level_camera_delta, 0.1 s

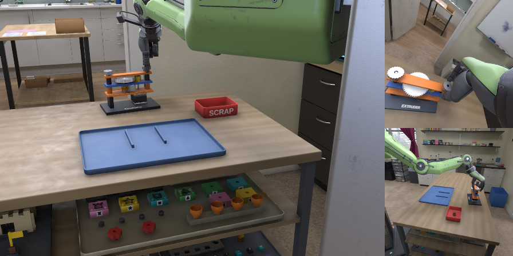R -142 257 1218, 0 100 2, -12 -2 99, 19, tips 16 23 125, 16 71 126, 6 45 64, -11 42 57. Base. Camera 1245, 0 36 93, 100 1 0

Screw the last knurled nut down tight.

R500500500500500500501t500498500i500500500m500500506r501498507 B500500500
